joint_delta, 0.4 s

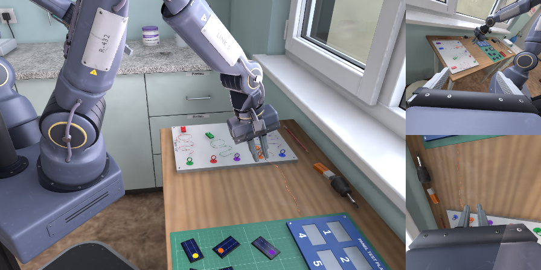R joints 47 13 9 114 -36 27 -60, 366 -482 72, 24 -18 -95, -70 65 -30, 16. L joints -4 15 -8 115 54 70 73, 378 52 249, -4 -93 -38, -95 -7 29, 110. Torso joints 482. Camera -228 -743 500, 69 51 -50, 60 -80 0

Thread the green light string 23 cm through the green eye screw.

R574568635443687579377500
